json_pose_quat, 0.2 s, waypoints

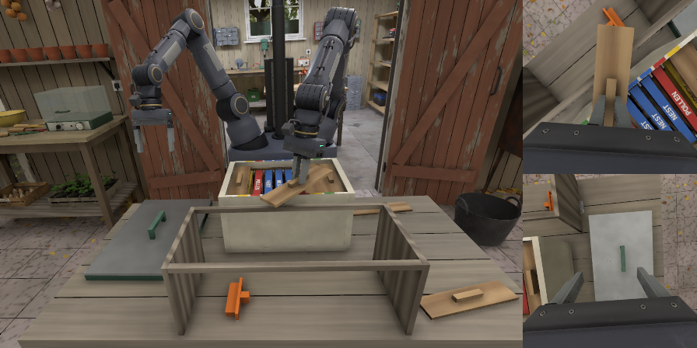R 407 -411 342, 26 0 -97, 0 -100 0, 92. L 521 38 276, 15 -15 -98, -70 -72 0, 15. Base. Camera 1251 -23 639, -90 -6 -43, -4 100 -5
{"right": {"position": [0.407, -0.411, 0.342], "rotation": [0.002, -0.992, -0.001, -0.129], "gripper": 0.092}, "left": {"position": [0.521, 0.038, 0.276], "rotation": [0.041, 0.921, -0.375, 0.098], "gripper": 0.015}, "base": [0.000, 0.000, 0.000]}

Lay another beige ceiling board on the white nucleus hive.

{"left": {"position": [0.490, 0.037, 0.276], "rotation": [0.032, 0.950, -0.294, 0.098], "gripper": 0.000}}
